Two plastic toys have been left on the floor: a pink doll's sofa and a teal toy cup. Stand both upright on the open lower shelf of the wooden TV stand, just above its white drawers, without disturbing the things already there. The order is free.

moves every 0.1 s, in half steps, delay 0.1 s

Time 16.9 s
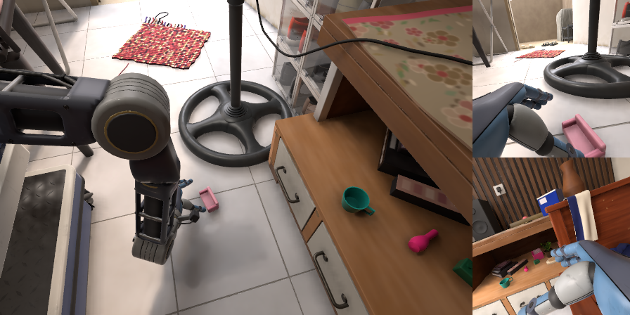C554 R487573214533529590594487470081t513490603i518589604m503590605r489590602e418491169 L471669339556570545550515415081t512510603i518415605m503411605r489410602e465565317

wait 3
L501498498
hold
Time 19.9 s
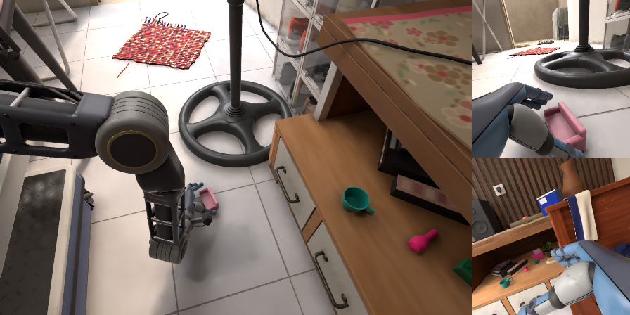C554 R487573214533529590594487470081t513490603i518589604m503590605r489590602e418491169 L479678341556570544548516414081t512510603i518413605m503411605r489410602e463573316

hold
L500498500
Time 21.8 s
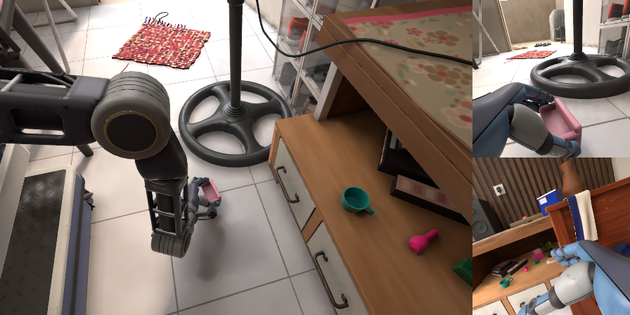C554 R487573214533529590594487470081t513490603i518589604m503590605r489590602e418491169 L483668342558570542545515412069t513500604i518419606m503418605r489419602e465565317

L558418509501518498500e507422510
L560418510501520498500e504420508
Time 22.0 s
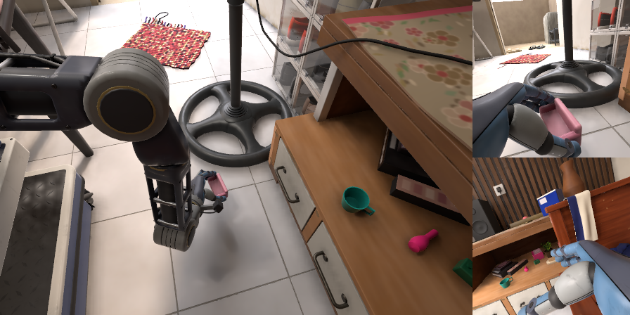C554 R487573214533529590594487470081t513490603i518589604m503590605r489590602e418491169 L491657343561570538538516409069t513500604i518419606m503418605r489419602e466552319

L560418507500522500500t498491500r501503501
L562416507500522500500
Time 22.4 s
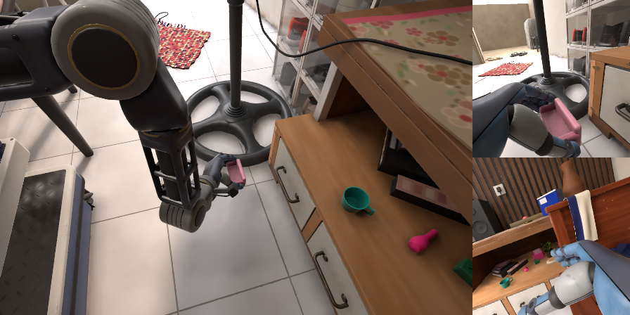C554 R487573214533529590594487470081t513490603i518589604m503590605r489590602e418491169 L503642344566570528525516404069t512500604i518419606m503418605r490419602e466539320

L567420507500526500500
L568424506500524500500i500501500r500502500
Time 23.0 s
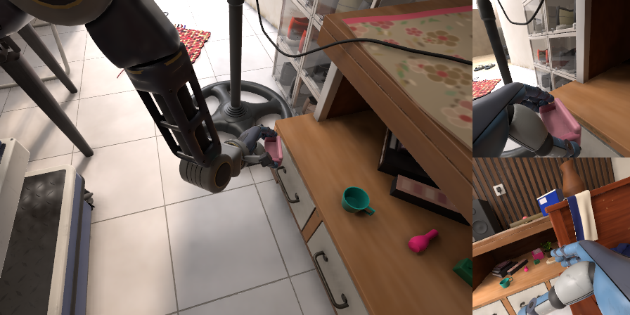C554 R487573214533529590594487470081t513490603i518589604m503590605r489590602e418491169 L525619345571570511500516401069t512500604i518419606m503418605r490418602e462518321

L548462506500510500500
L532476504500506500500
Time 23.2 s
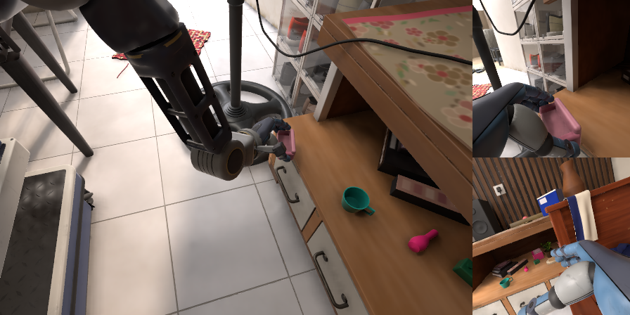C554 R487573214533529590594487470081t513490603i518589604m503590605r489590602e418491169 L532614346571570508495516401069t512500604i518419606m503418605r490418602e460515322

L516488502
hold
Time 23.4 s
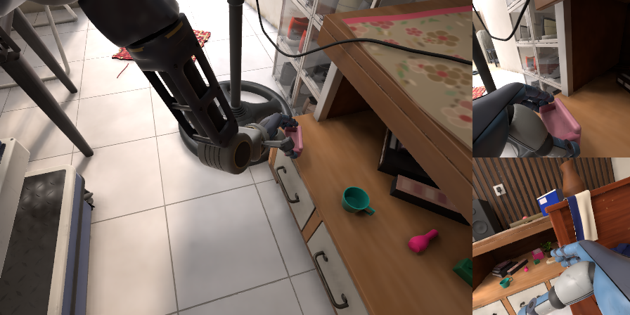C554 R487573214533529590594487470081t513490603i518589604m503590605r489590602e418491169 L535612346571570507493516402069t512500604i518419606m503418605r490418602e460514322

Lt500491501
L498498499
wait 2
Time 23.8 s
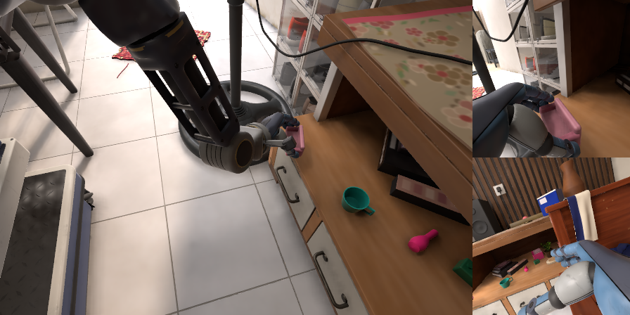C554 R487573214533529590594487470081t513490603i518589604m503590605r489590602e418491169 L535612346571570507493516402069t512500604i518419606m503418605r490418602e460514322

L515502504
L532506507
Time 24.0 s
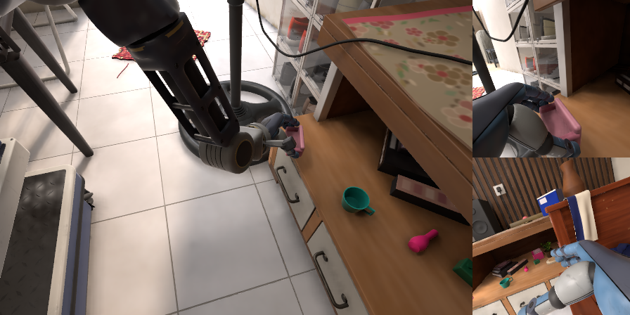C554 R487573214533529590594487470081t513490603i518589604m503590605r489590602e418491169 L535612346571570507493516402069t512500604i518419606m503418605r490418602e460514322

L552514511
L566516515
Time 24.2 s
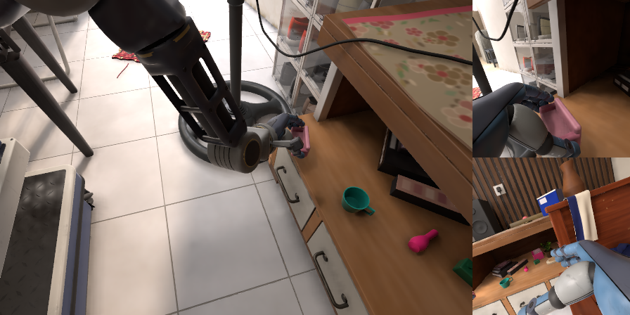C554 R487573214533529590594487470081t513490603i518589604m503590605r489590602e418491169 L541614347571570507493516402069t512500604i518419606m503418605r490418602e462519321

L572522516
L570522517
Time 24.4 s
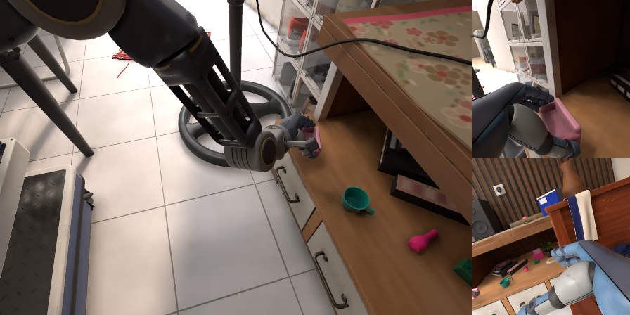C554 R487573214533529590594487470081t513490603i518589604m503590605r489590602e418491169 L547616348571570507493516401069t512500604i518419606m503418605r490418602e463522321

L553526512
L534526508
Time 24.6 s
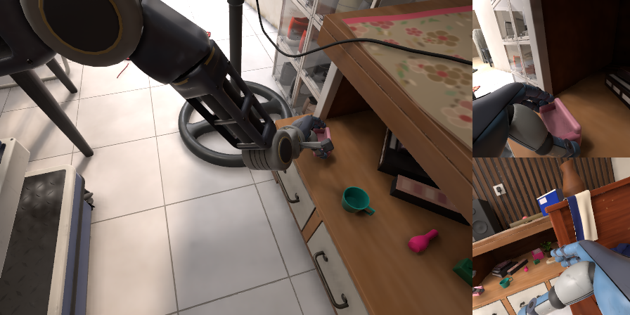C554 R487573214533529590594487470081t513490603i518589604m503590605r489590602e418491169 L554618350571570507494516401069t512500604i518419606m503418605r490418602e464529321

L516524505
L506518502t500494500m500504500
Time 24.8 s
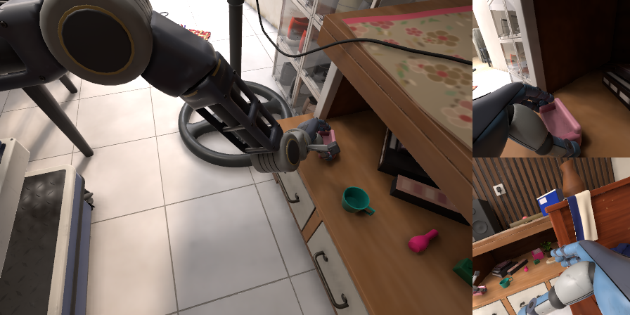C554 R487573214533529590594487470081t513490603i518589604m503590605r489590602e418491169 L558622351571570507493516402069t512500604i518419606m503418605r490418602e466536321

L501508498t500498500i500501500m500501500r500501500
Lt500501500i500499500m500499500r500499500
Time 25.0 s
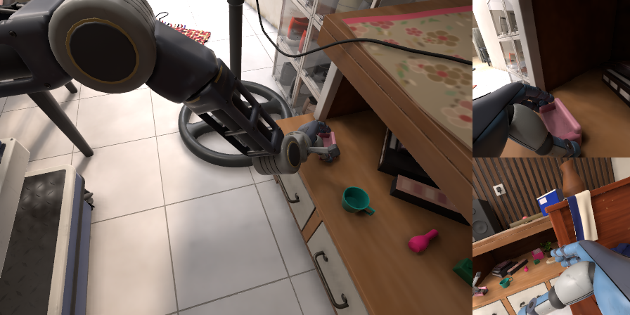C554 R487573214533529590594487470081t513490603i518589604m503590605r489590602e418491169 L558623351571570507493516402070t513501604i518419606m503418605r490418602e466537321

Lt499503500i500497500m500497500r500496500
Lt499505500i500495499m500495500
Lt500507499i500495499m500494500r500495500
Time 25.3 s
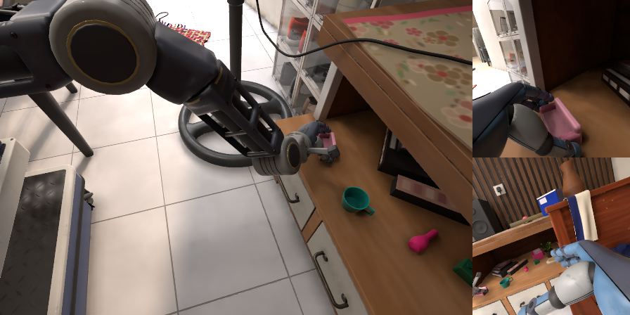C554 R487573214533529590594487470081t513490603i518589604m503590605r489590602e418491169 L558623351571570507493516402073t513502604i518418606m503416605r489417602e466538320

L499498502i500497499m500498500
Lt501502500i500499500
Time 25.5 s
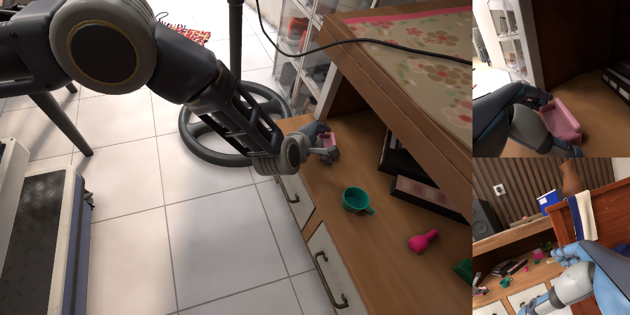C554 R487573214533529590594487470081t513490603i518589604m503590605r489590602e418491169 L558624351571570507493516402081t512506604i518414605m503412605r489414602e466538320

hold
hold
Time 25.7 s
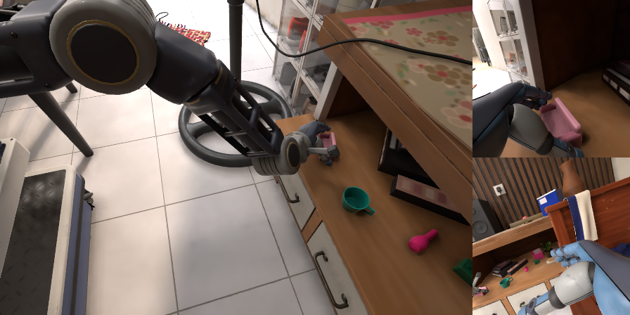C554 R487573214533529590594487470081t513490603i518589604m503590605r489590602e418491169 L558624351571570507493516402081t512509603i518413605m503412605r489412602e466538320

hold
hold
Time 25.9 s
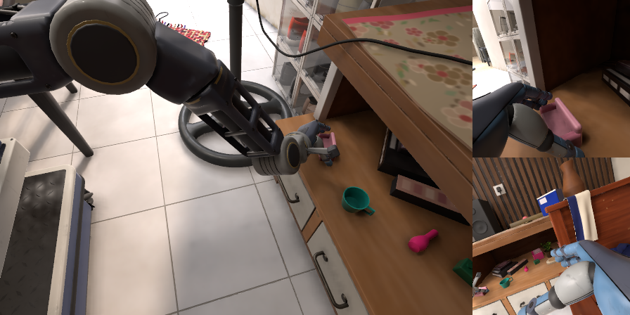C554 R487573214533529590594487470081t513490603i518589604m503590605r489590602e418491169 L558624351571570507493516402081t513509604i518413605m503412605r489412602e466538320

L490486500
L482472501
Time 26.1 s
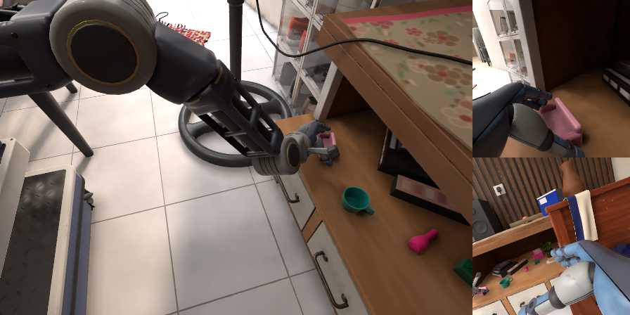C554 R487573214533529590594487470081t513490603i518589604m503590605r489590602e418491169 L558624351571570507493516402081t513508604i518413605m503412605r489412602e466538320

L472460501
L463456500
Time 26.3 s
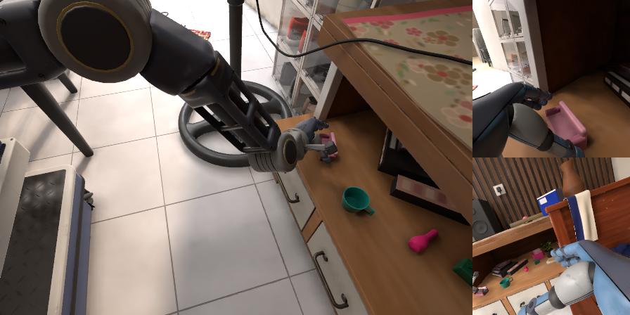C554 R487573214533529590594487470081t513490603i518589604m503590605r489590602e418491169 L555620351571570507493516401081t513508604i518413605m503412605r489412602e465534321

L451456496e482434514
L442462491
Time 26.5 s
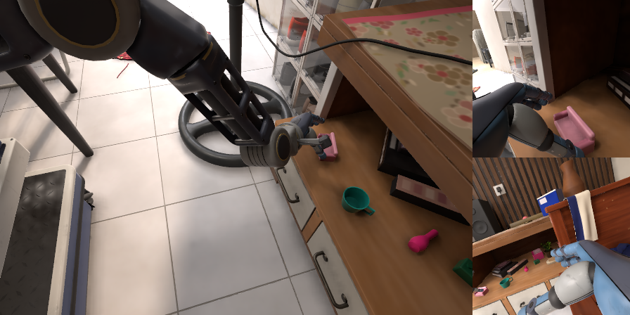C554 R487573214533529590594487470081t513490603i518589604m503590605r489590602e418491169 L549614351571570507493516402081t513508604i518413605m503412605r489412602e463524322

L428468486
L419470482
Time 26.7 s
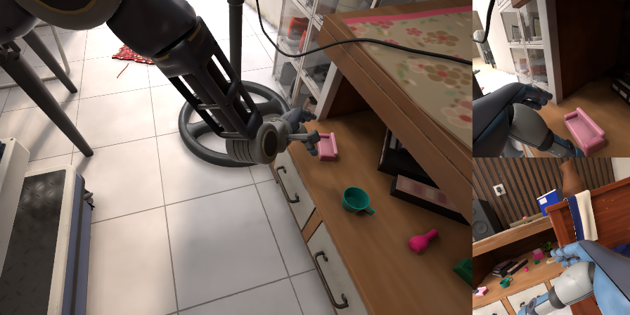C554 R487573214533529590594487470081t513490603i518589604m503590605r489590602e418491169 L544612350571570507493516402081t513508604i518413605m503412605r489412602e462520323

L420474483
L432478484
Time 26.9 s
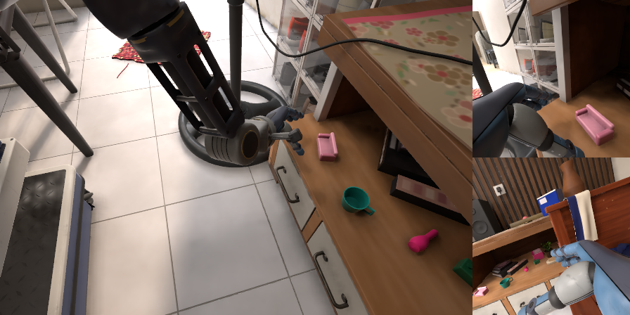C554 R487573214533529590594487470081t513490603i518589604m503590605r489590602e418491169 L535609348571570507493516402081t513508604i518413605m503412605r489412602e459513323

L450484487
L468490493
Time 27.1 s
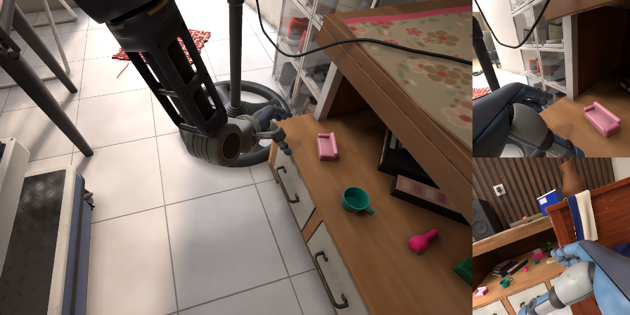C554 R487573214533529590594487470081t513490603i518589604m503590605r489590602e418491169 L528607346571570506493516402081t513508604i518413605m503412605r489412602e457508323

L484494498
hold
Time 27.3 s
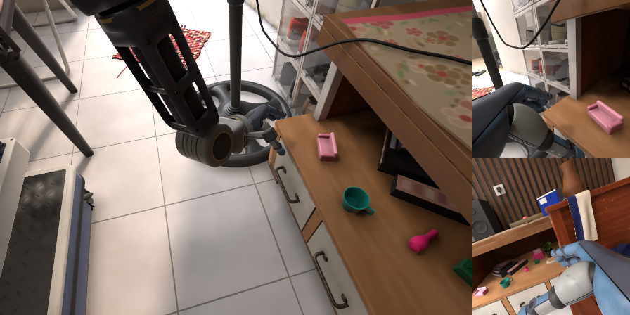C554 R487573214533529590594487470081t513490603i518589604m503590605r489590602e418491169 L526606346571570507493516402081t513508604i518413605m503412605r489412602e456506323

hold
hold
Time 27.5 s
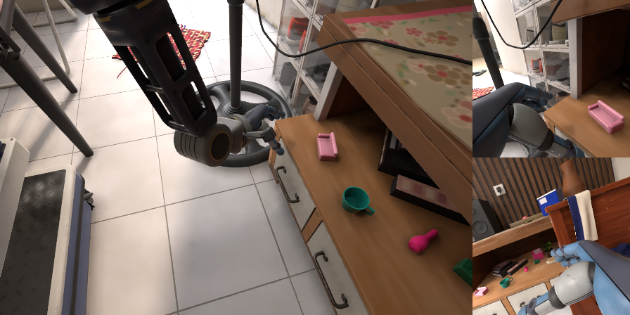C554 R487573214533529590594487470081t513490603i518589604m503590605r489590602e418491169 L525606346571570507493516402081t513508604i518413605m503412605r489412602e456506323

hold
hold
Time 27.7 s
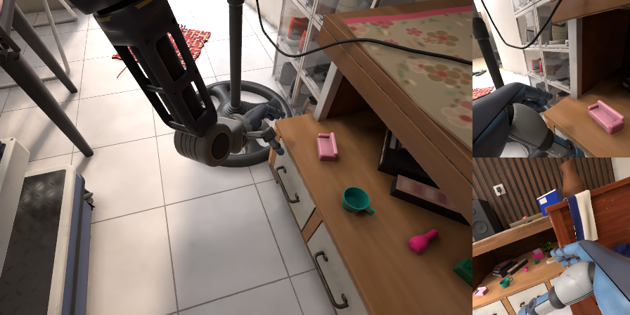C554 R487573214533529590594487470081t513490603i518589604m503590605r489590602e418491169 L525606346571570507493516402081t513508604i518413605m503412605r489412602e456506323

hold
hold
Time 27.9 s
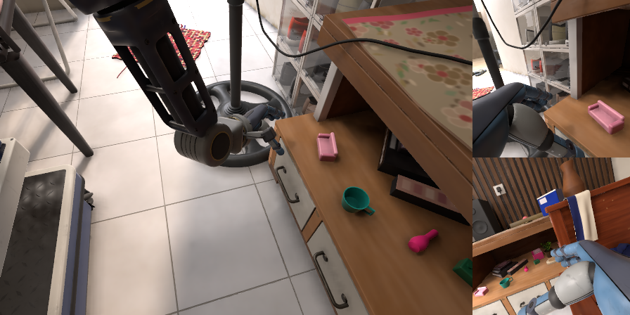C554 R487573214533529590594487470081t513490603i518589604m503590605r489590602e418491169 L526606346571570507493516402081t513508604i518413605m503412605r489412602e456506323

L498498499
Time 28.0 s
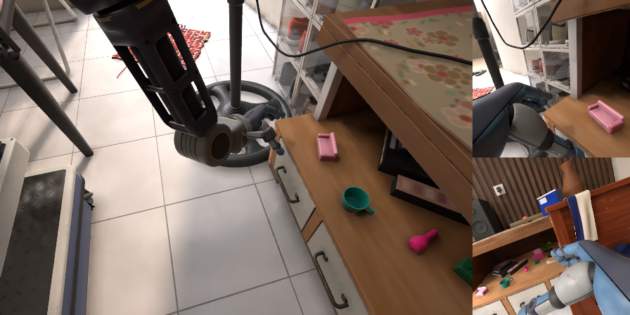C554 R487573214533529590594487470081t513490603i518589604m503590605r489590602e418491169 L526606346571570507493516402081t513508604i518413605m503412605r489412602e456506323

done
